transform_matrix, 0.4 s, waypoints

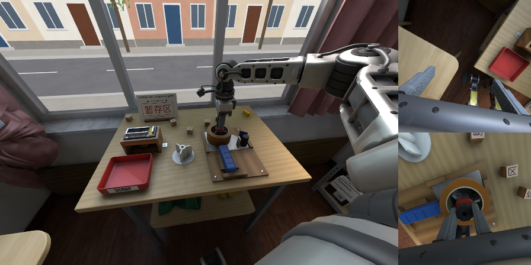R 489 -307 95, 0 0 -100, 92 -39 0, 29. L 480 302 272, 0 0 -100, 0 -100 0, 110. Base. Head -25 40. Camera 117 -36 426, 70 -32 -64, -42 -91 0
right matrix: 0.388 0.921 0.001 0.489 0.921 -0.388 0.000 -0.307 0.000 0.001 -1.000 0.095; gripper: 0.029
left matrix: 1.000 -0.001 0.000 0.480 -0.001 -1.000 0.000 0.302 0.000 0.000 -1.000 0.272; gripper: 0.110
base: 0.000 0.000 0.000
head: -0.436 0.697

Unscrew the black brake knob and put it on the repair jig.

right matrix: -0.513 0.858 0.000 0.489 0.858 0.513 -0.007 -0.307 -0.006 -0.004 -1.000 0.095; gripper: 0.019
left matrix: 1.000 0.000 0.000 0.480 0.000 -1.000 0.000 0.302 0.000 0.000 -1.000 0.272
